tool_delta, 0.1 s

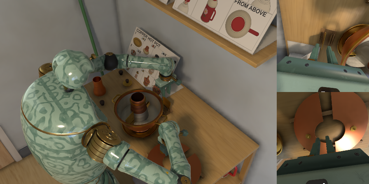R 63 1240 765, 1 100 1, 62 0 -78, 19. L 71 1179 1129, 0 100 0, -82 0 -57, 26. Base. Camera 1309, -5 72 70, 100 7 0

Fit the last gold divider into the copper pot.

R500500500 L502501505500500500500 B500500500
